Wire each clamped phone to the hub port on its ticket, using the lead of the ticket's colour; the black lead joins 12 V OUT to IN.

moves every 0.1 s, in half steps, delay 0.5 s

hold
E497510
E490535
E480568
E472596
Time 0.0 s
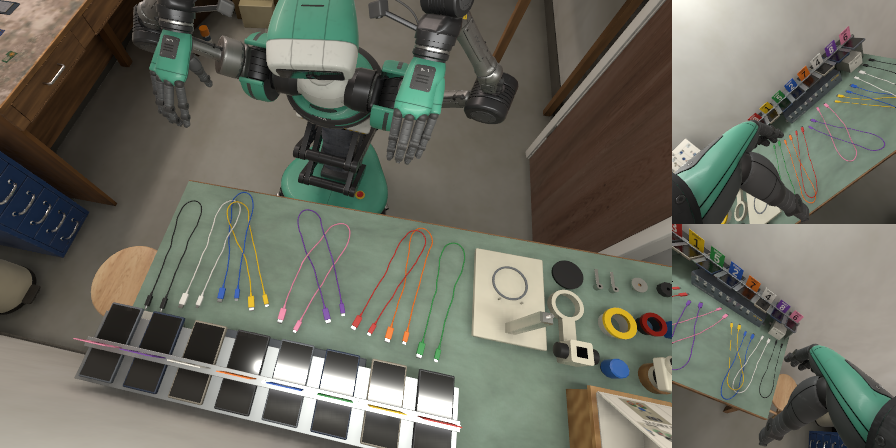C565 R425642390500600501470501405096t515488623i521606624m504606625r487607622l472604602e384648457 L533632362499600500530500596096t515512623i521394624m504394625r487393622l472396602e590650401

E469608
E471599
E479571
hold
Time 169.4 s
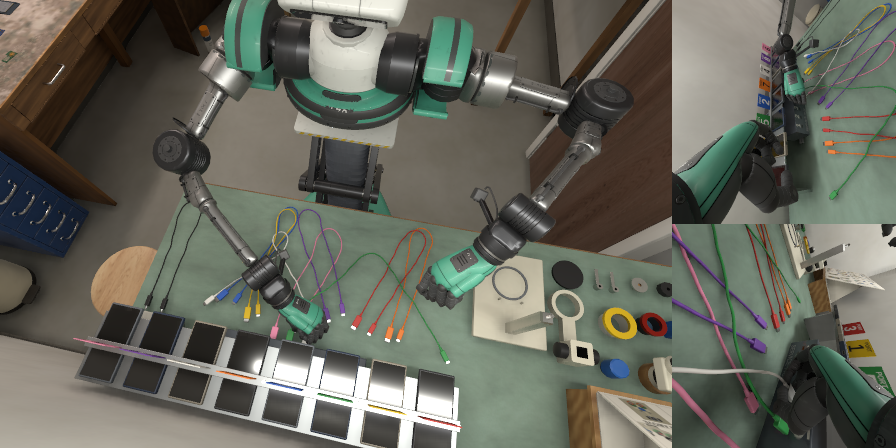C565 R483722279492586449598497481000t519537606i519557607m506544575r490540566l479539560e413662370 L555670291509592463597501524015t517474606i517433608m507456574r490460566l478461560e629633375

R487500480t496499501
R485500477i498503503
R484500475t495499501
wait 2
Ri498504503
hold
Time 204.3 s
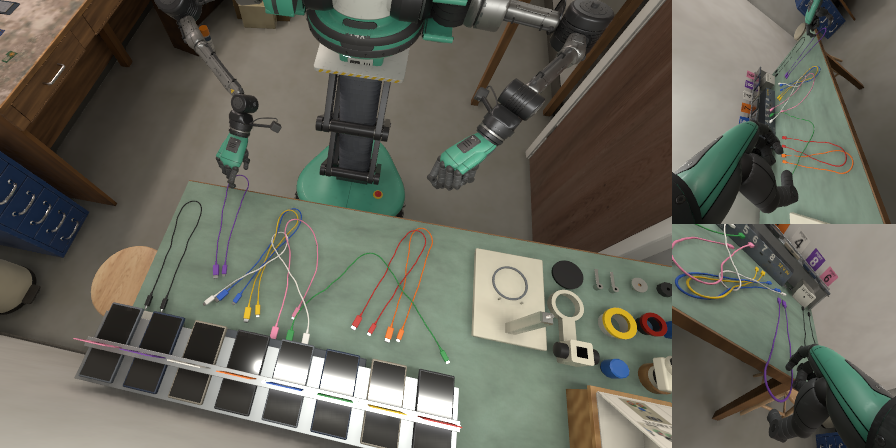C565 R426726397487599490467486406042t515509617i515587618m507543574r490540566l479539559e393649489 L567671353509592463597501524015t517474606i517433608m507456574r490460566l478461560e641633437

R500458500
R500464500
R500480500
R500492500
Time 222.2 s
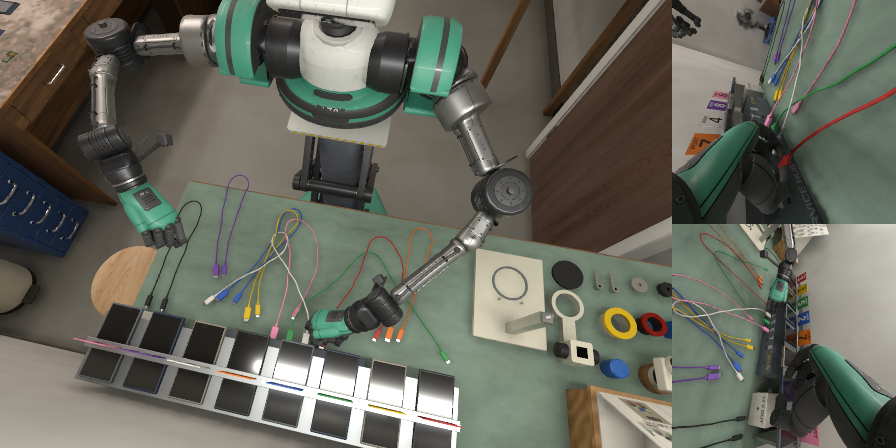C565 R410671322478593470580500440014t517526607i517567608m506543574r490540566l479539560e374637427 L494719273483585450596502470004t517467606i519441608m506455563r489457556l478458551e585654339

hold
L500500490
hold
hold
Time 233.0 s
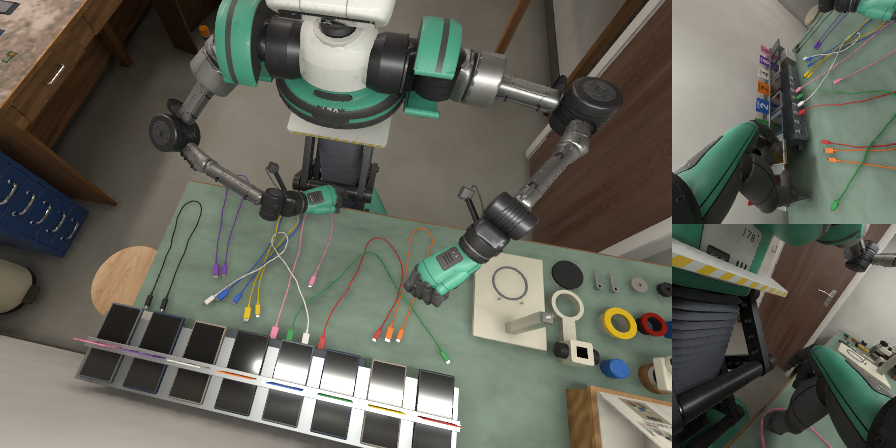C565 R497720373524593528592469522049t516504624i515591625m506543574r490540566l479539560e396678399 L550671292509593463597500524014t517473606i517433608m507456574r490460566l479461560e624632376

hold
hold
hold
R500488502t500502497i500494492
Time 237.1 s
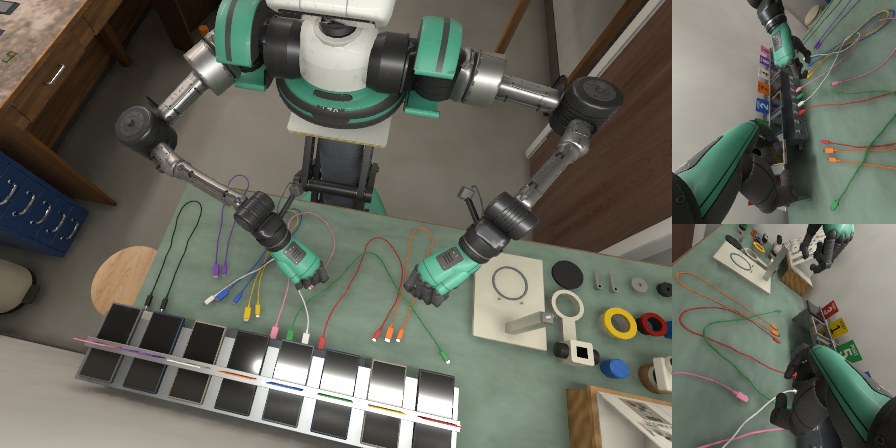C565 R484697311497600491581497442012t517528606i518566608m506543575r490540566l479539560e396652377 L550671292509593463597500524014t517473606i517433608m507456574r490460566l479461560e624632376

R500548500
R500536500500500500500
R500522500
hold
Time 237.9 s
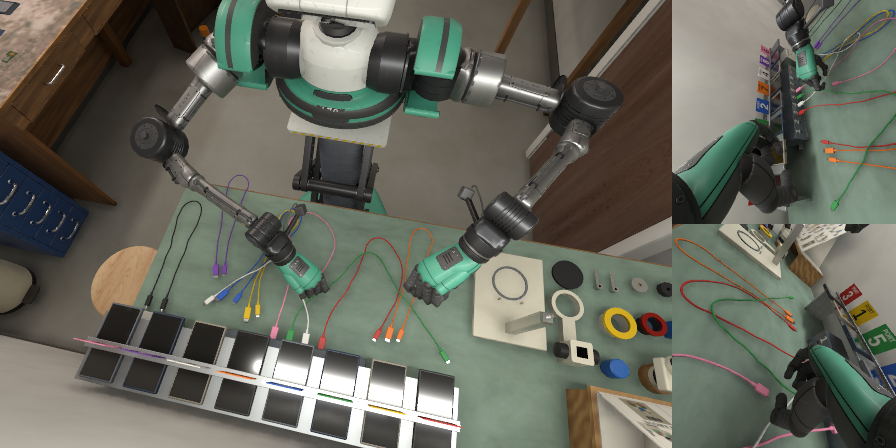C565 R484719310497600491581497442012t517528606i518566608m506543575r490540566l479539560e399661379 L550671292509593463597500524014t517473606i517433608m507456574r490460566l479461560e624632376

R506510509
R510524516500498500500
R510540516e505512503
R507546511500498500500e506514501
R503540505e507514503
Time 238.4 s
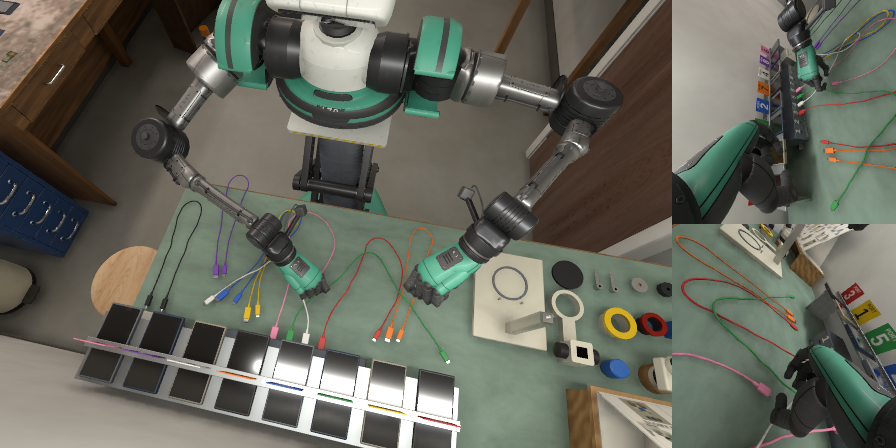C565 R484720311497600491581497442012t517528606i518566608m506543575r490540566l479539560e399662379 L550671292509593463597500524014t517473606i517433608m507456574r490460566l479461560e624632376

R500532502
R500516500
hold
hold
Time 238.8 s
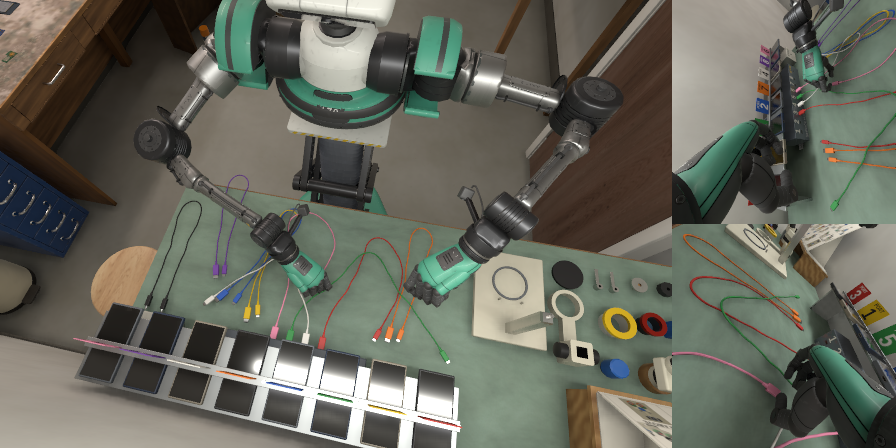C565 R485725313497600491582497442012t517528606i518566608m506543575r490540566l479539560e399664380 L550671292509593463597500524014t517473606i517433608m507456574r490460566l479461560e624632376

hold
R500506502t500504501i500496501
hold
R500504502i500495501
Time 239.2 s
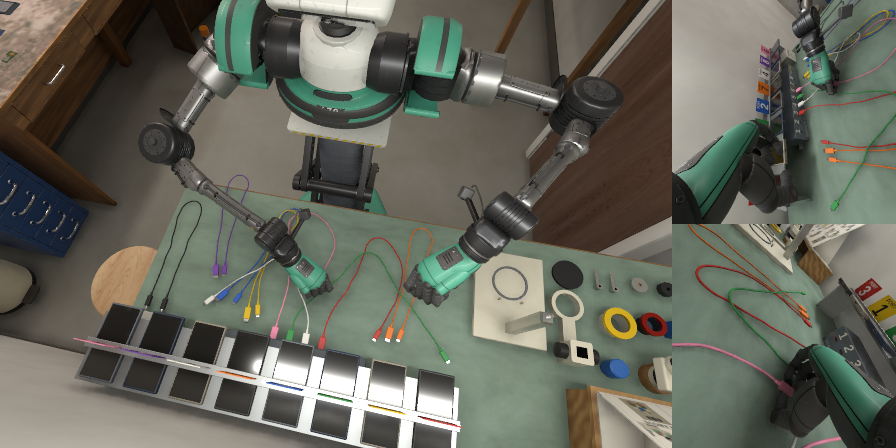C565 R486731314498600491582497443012t517528606i518566607m506543575r490540566l479539560e400666380 L550671292509593463597500524014t517473606i517433608m507456574r490460566l479461560e624632376

R500506502t501503500i501495500
Ri501495500
R498506502t501502500i501495500
Ri500498501
Rt500503499i500497499m500500499l500500499
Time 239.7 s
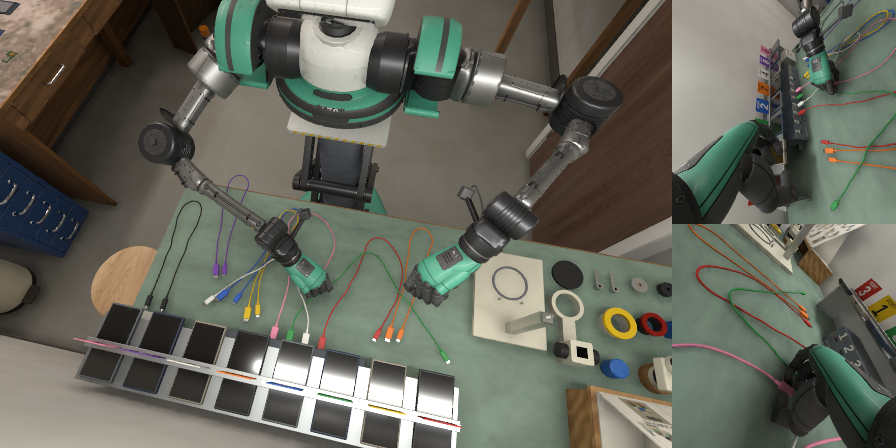C565 R486731314498600491582497443008t517530606i518563608m507543575r490540566l479539560e400666380 L550671292509593463597500524014t517473606i517433608m507456574r490460566l479461560e624632376

Rt501508496i501492496m500500497r500500497l500500497
Rt502511494i502489494
Rt502511495m500500497r500500497l501500497
Rm500500497r500500497l501501498
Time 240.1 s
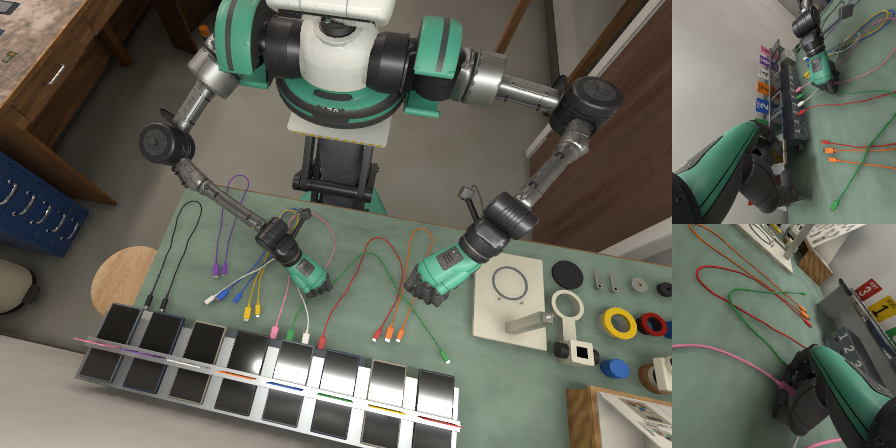C565 R486731314498600491582496443003t517533606i519558607m507543575r490540566l479539560e401666380 L550671292509593463597500524014t517473606i517433608m507456574r490460566l479461560e624632376

R498504502m500500497l501501498
R498494502m500500497r500500497l500500498
R501480504
R510468510500494500500i502489494m500500497r500501497l500500498
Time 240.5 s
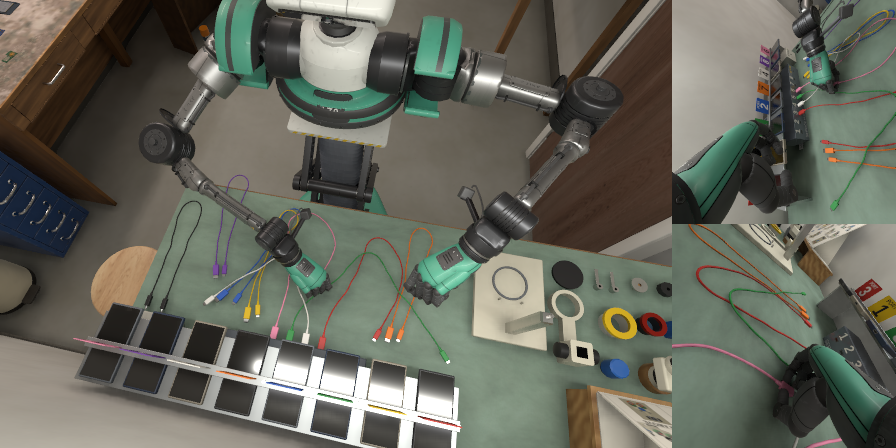C565 R486731314498600491582496443002t517534606i518558607m507543572r490540563l479539557e400666380 L550671292509593463597500524014t517473606i517433608m507456574r490460566l479461560e624632376

R520466518500484500500
R530472526500476500500m500500497r500501498l500501498
R538482533500468500500
R541492536500462500500m500501498r499501499
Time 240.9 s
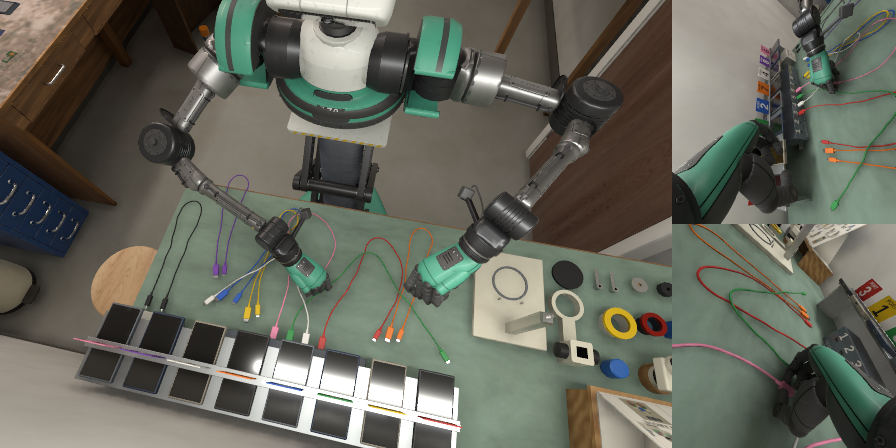C565 R486731314498600491582497443002t518534606i518558607m507543569r490540561l479540555e400666380 L550671292509593463597500524014t517473606i517433608m507456574r490460566l479461560e624632376

R541496538500458500500
R539498536502458500500m500501498r500501499l500501499
R538500534502456500500
R538502533500456500500
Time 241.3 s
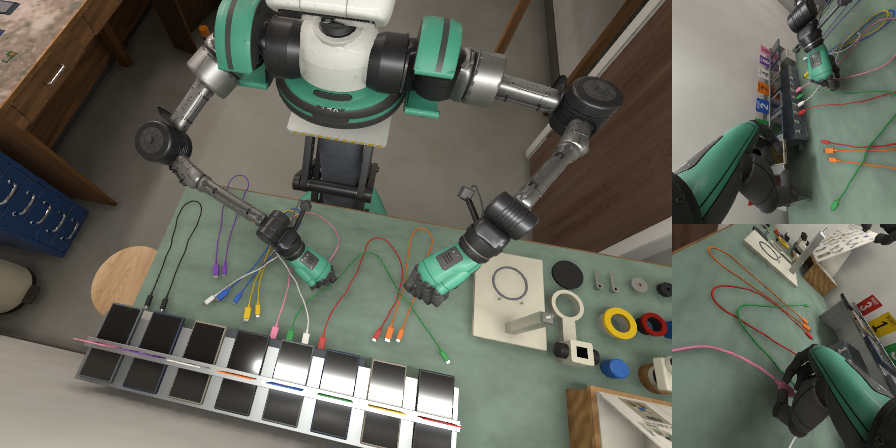C565 R490724318499600491587497452002t518534606i518557608m507543566r490541558l479540552e400664379 L550671292509593463597500524014t517473606i517433608m507456574r490460566l479461560e624632376

R536502533500456500500r499501499
R536500531500456500500e530500477
R534500531500456500500
R534500531500456502500
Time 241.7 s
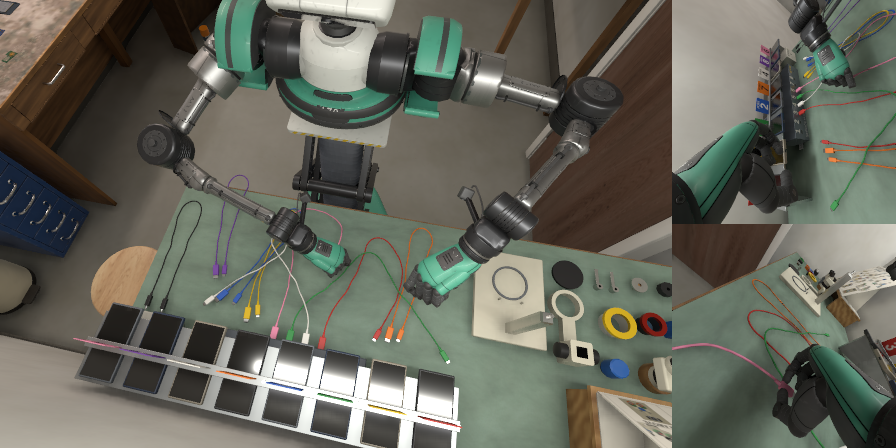C565 R499723326501600491598497480002t518534606i518557608m507544563r490542557l478541552e403663375 L550671292509593463597500524014t517473606i517433608m507456574r490460566l479461560e624632376

R536500531502456500500
R536500531502456500500
R536502533500456500500
R536502535500456500500
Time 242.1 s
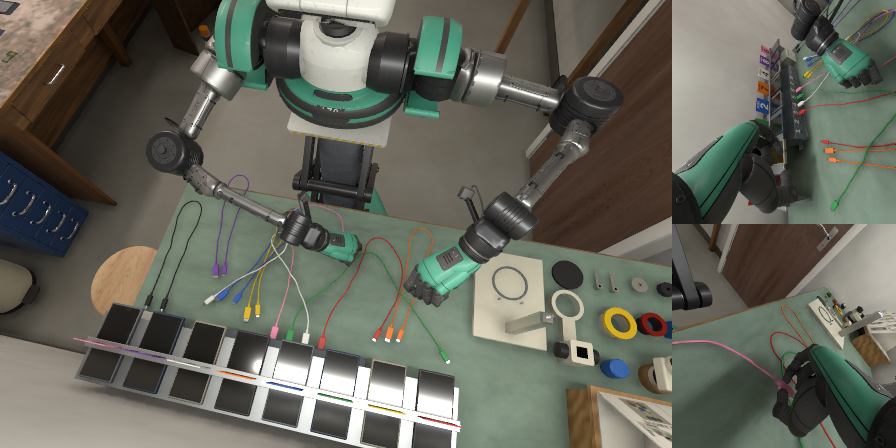C565 R507723333504600492599497513002t518534606i518557608m507545562r490543556l478542551e409663371 L550671292509593463597500524014t517473606i517433608m507456574r490460566l479461560e624632376

R536500535500456500500
R539500536500458500500
R539504536500462502500e555498482
R536510535500466502500e552498484
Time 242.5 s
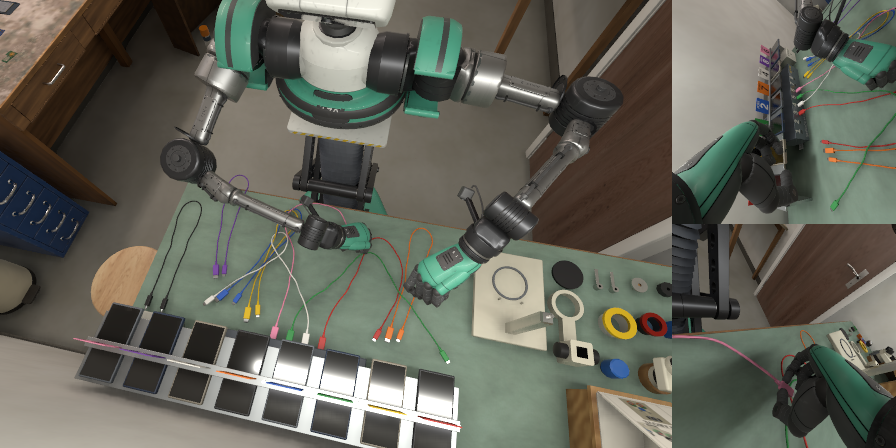C565 R514723340507600494590497544002t518534606i518557608m507545562r489543556l478542551e418665367 L550671292509593463597500524014t517473606i517433608m507456574r490460566l479461560e624632376

R533514530500470500500
R526518523500476500500
R516524517500482500500
R510526510
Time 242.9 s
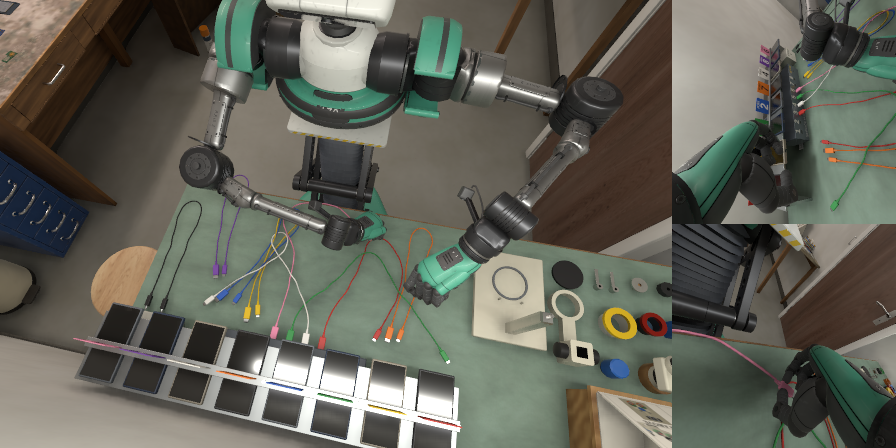C565 R522724348508600496570497571002t518534606i518557608m507545562r489543556l478542551e429666363 L550671292509593463597500524014t517473606i517433608m507456574r490460566l479461560e624632376

R505522505
R500514502
hold
hold
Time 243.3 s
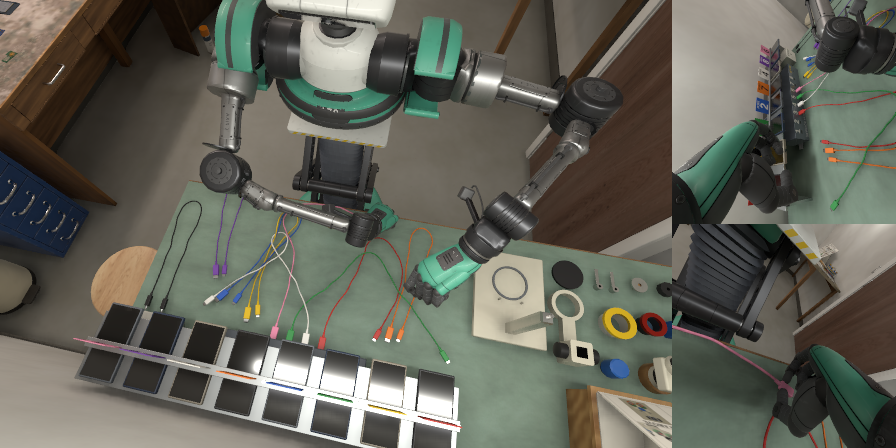C565 R529726354508600498554497584002t518534606i518557608m507545562r489543556l478542551e439667361 L550671292509593463597500524014t517473606i517433608m507456574r490460566l479461560e624632376

R500508500500500500500t501509496i502491496
Rt500503499i500497499
R500508500t500499500i500501500
hold
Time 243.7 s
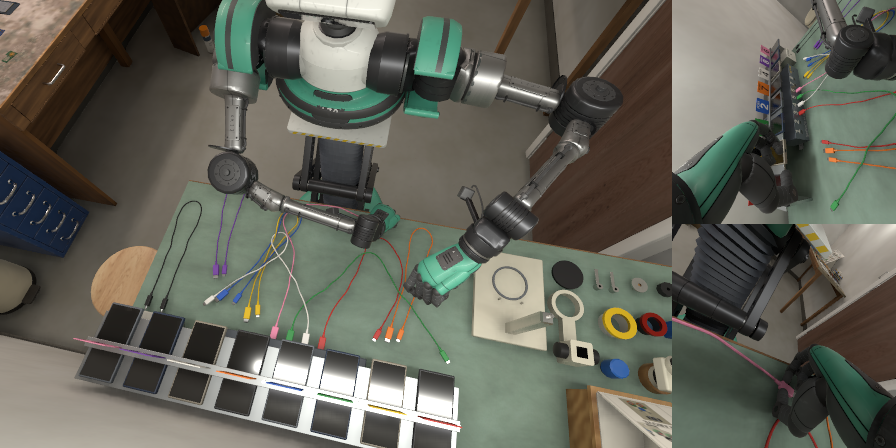C565 R531731355509600499549497587002t518534606i519557607m507545562r489543556l478542551e442669362 L550671292509593463597500524014t517473606i517433608m507456574r490460566l479461560e624632376

R500502500t500497500i500502500
R500496500t500496501i500503501
Rt500493502i499508501m500500502r500499501l500499501
R500496500t499495501m500499506r501497503
Rt499498500m500498507r500498506l501498505
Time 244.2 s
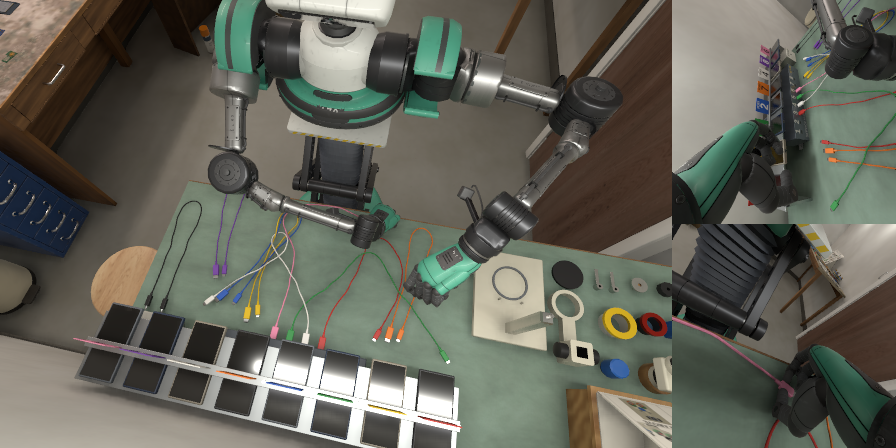C565 R531731355509600499549497587003t518534605i519558607m507545562r489543556l478542551e442669362 L549671292509593463597500524014t517473606i517433608m507456574r490460566l479461560e624632376

Ri499501500m500499507l501499503
R498498500t499498500i499503500m500500506r500500503l501499506
R496488499t499492501i499508500r500501504
R493476497t498487503i498514503l500499504
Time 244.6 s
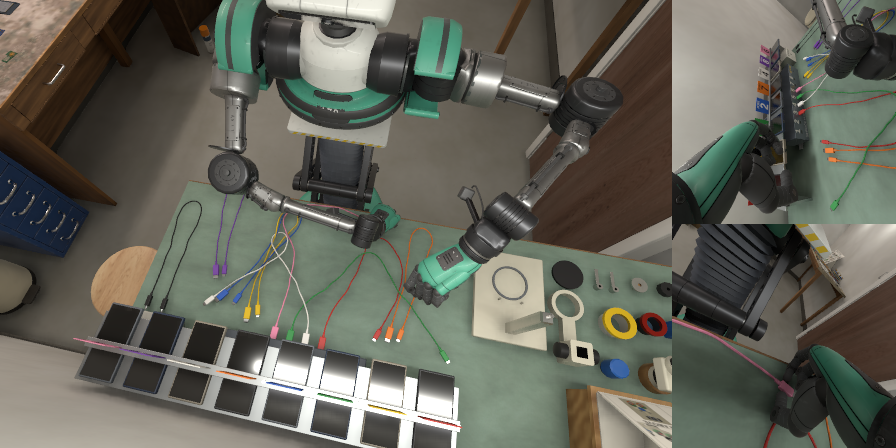C565 R531730355509600499549497587011t518528606i518563607m507545563r490542556l478541551e442669361 L550671292509593463597500524014t517473606i517433608m507456574r490460566l479461560e624632376

R480466492498504498500t497484510i498516511r500500502l500500502
R466464487498510498500t499485515i499514517m499500501r500500502
R449468481497518497500t501489514e434482506
R435474474495524495500t501495507i500505506m500500501r500500501e417482514
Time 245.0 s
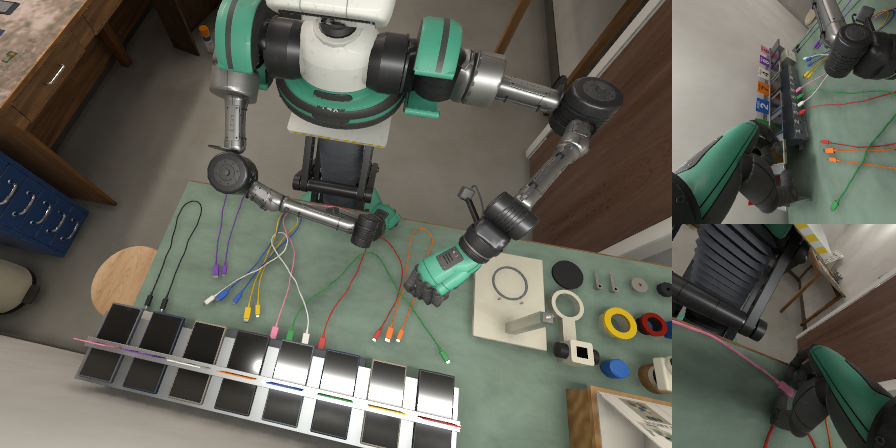C565 R531730356509600499549497587013t517527606i517566608m507543571r490540562l478540555e441668361 L550671292509593463597500524014t517473606i517433608m507456574r490460566l479461560e624632376

R422480470492530493500e406486527
R417484469490536494500t501499501e402488540
R417486469490540494500e404486548
R420490471490540494500t499499500
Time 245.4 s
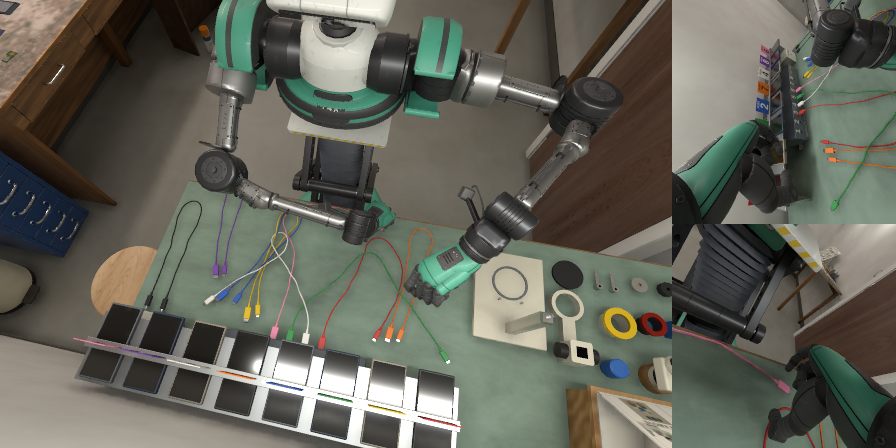C565 R527724354509600497552498585040t515510617i515586619m506543574r490540565l478539559e436666361 L550671292509593463597500524014t517473606i517433608m507456574r490460566l479461560e624632376

R420492471489542496500
R424490470487542497500
R424490472487542497500
R426490473487544499500
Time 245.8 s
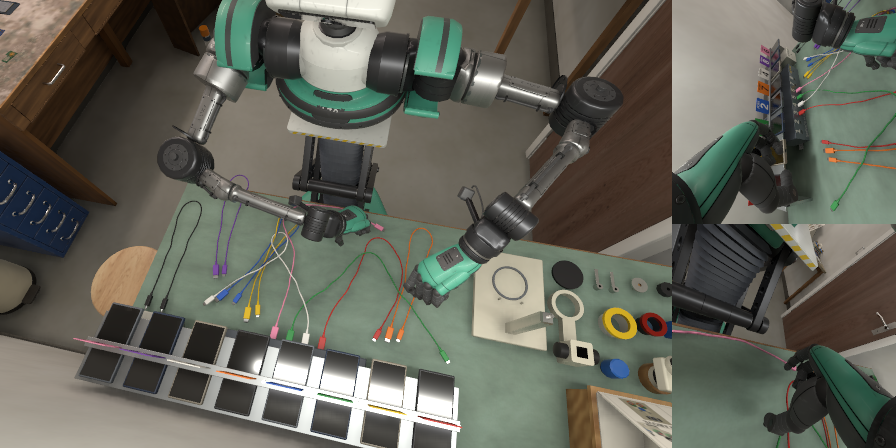C565 R509718346512598488572499569048t516504624i515591625m506543574r490541566l478539560e416663366 L550671292509593463597500524014t517473606i517433608m507456574r490460566l479461560e624632376

R426490473488544501500
R428492473486544501500
R428492473486544501500
R428492473486544503500
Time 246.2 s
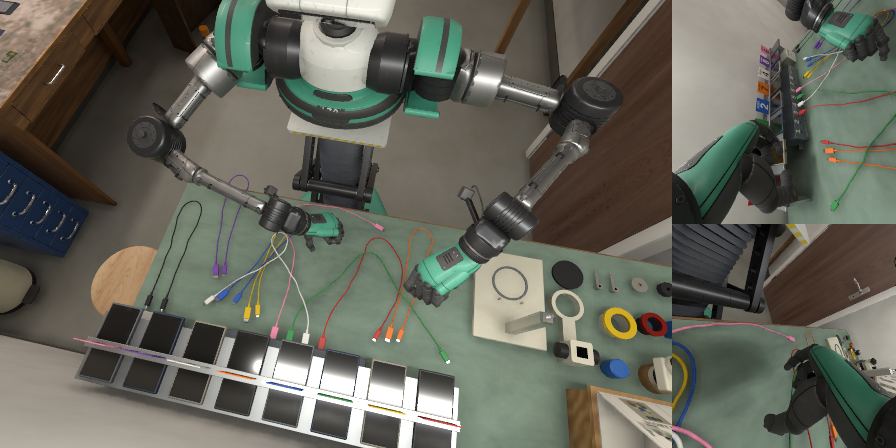C565 R492716339510596476590501543049t515504624i515591625m506543575r490541566l478539560e398660379 L550671292509593463597500524014t517473606i517433608m507456574r490460566l479461560e624632376

R426490471487544505500
R426490471489544505500e480480539
R426490471489544505500
R424490472489542507500
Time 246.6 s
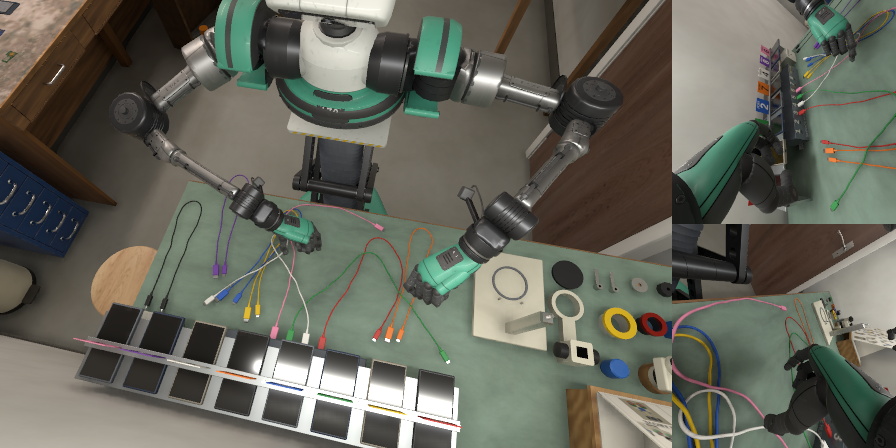C565 R476714332500593464599504511049t515504624i515591625m506543575r490541566l478539560e387656392 L550671292509593463597500524014t517473606i517433608m507456574r490460566l479461560e624632376

R422492472490542508500
R420492471490540508500
R422492470492536508500
R426496471493534508500
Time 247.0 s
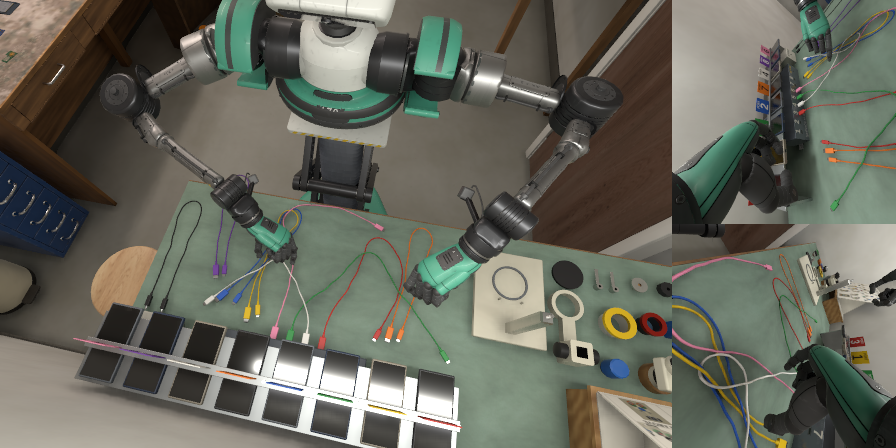C565 R459712326485590459597506478049t515504624i515591625m506543575r490541566l478539560e381652402 L550671292509593463597500524014t517473606i517433608m507456574r490460566l479461560e624632376

R433502474495528507500
R439508477495522507500
R453516482497516505500
R464524487499512504500
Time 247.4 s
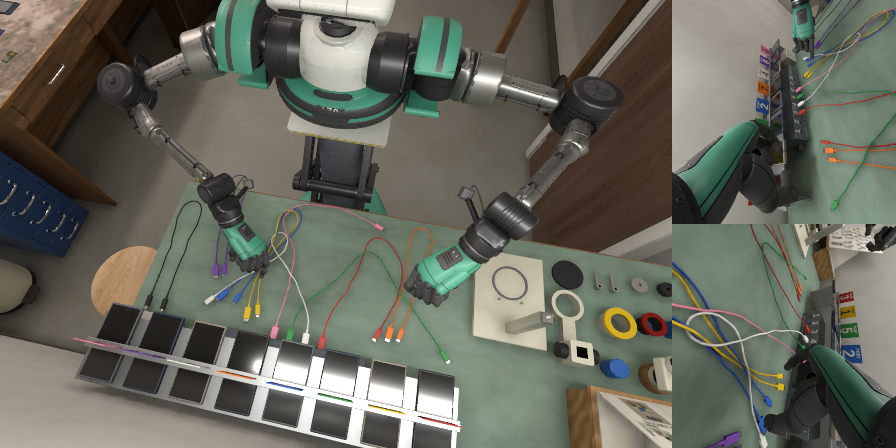C565 R442710319468585459586508449049t515504624i515591625m506543575r490541566l478539560e378651408 L550671292509593463597500524014t517473606i517433608m507456574r490460566l479461560e624632376

R480526492498506502500
R491524498
R498514498
hold
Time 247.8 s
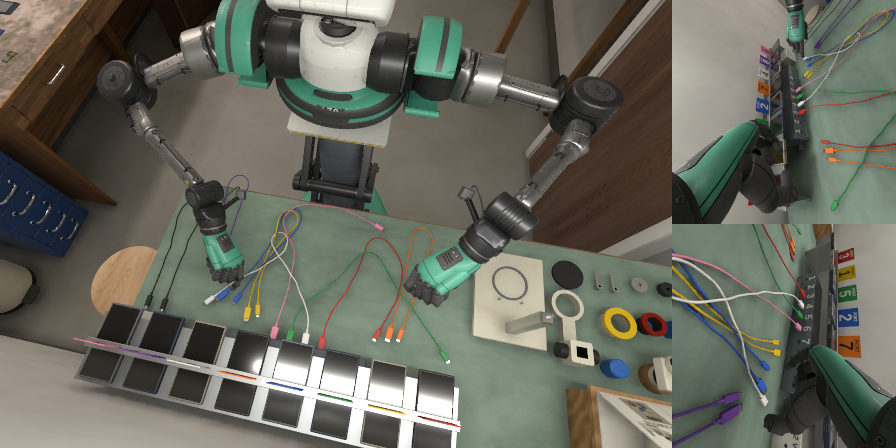C565 R428711314456582464574510433049t515504624i515591625m506543575r490541566l478539560e378650410 L550671292509593463597500524014t517473606i517433608m507456574r490460566l479461560e624632376

hold
hold
R477502489
R456506477
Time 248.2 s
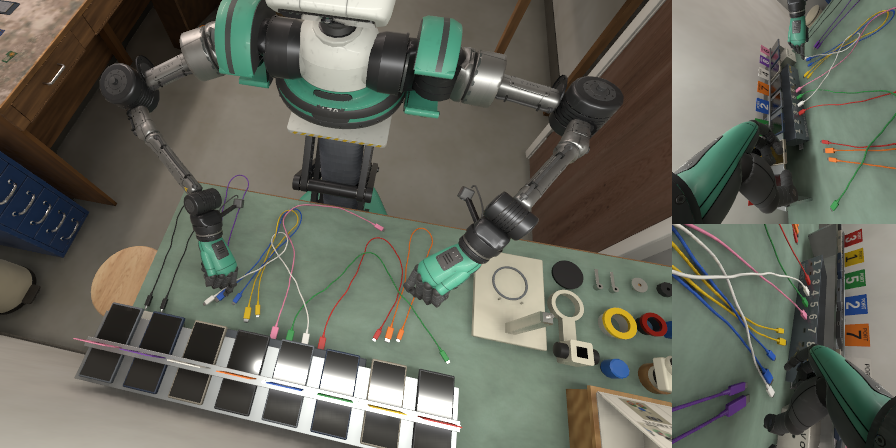C565 R424716312454581465571510430049t515504624i515591625m506543575r490541566l478539560e378652410 L550671292509593463597500524014t517473606i517433608m507456574r490460566l479461560e624632376

R452514476500502500500
R461520480
R472522486
R481522490
R489524494
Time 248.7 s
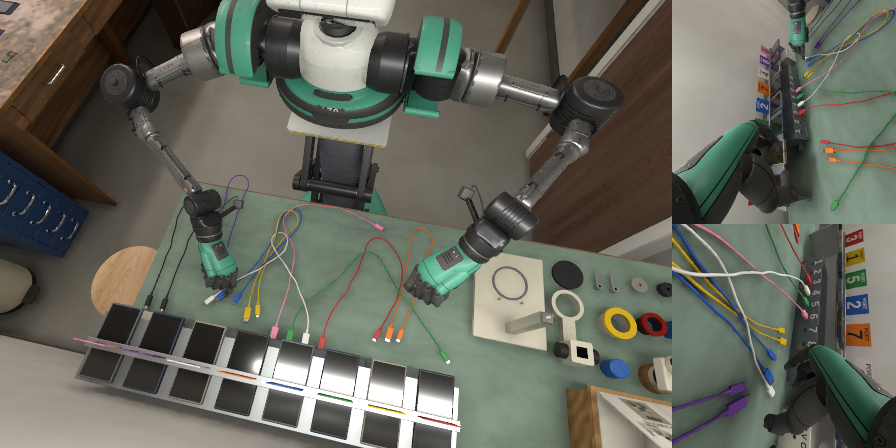C565 R422717311454581465571510430049t515504624i515591625m506543575r490541566l478539560e379652410 L550671292509593463597500524014t517473606i517433608m507456574r490460566l479461560e624632376

R495522497
R498516500
R500510500
hold
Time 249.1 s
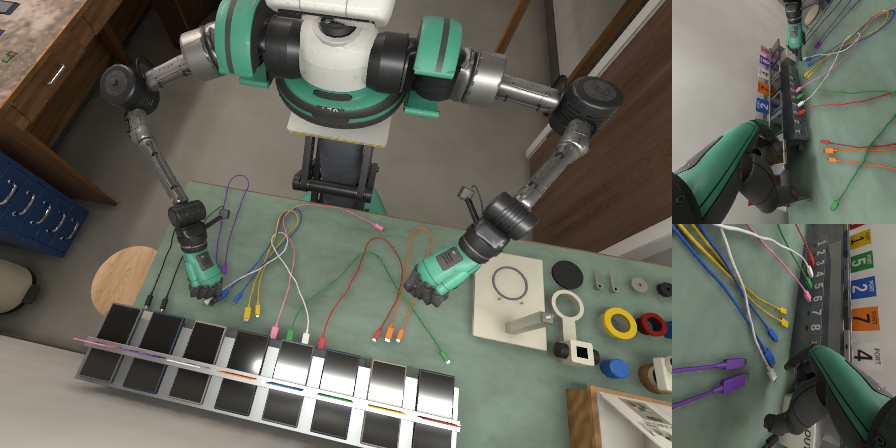C565 R414720307453581465570510430049t515504624i515591625m506543575r490541566l478539560e379653409 L549671292509593463597500524014t517473606i517433608m507456574r490460566l479461560e624632376

R498504502i501500500
R495504505
R492504510i502500500
R489504517502500502500
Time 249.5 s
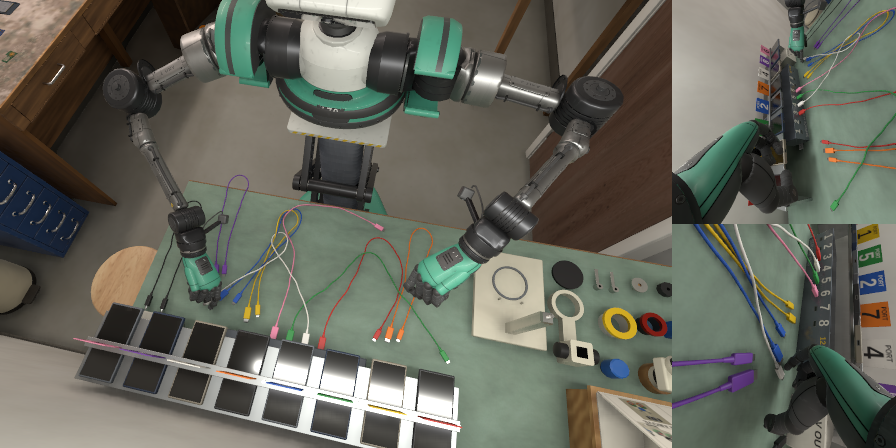C565 R412725306453581465570510430049t515504624i515590625m506543575r490541566l478539560e379654408 L550671292509593463597500524014t517473606i517433608m507456574r490460566l479461560e624632376

R488502521i502497501
R489504523i502496501
R491504525i502496501
R492504526i502495501
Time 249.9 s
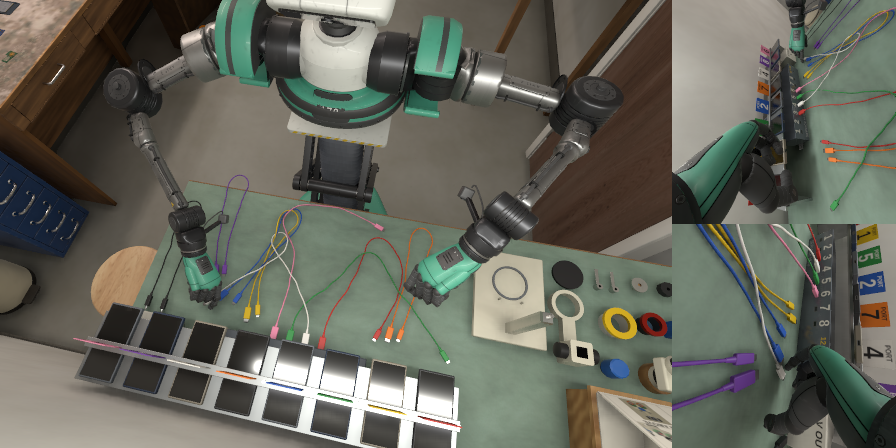C565 R412726306454581464571509430049t515504624i514591625m506543575r490541566l478539560e379654409 L550671292509593463597500524014t517473606i517433608m507456574r490460566l479461560e624632376

R492504526i503495500
R493504526
R491504525i503496500
R493504522
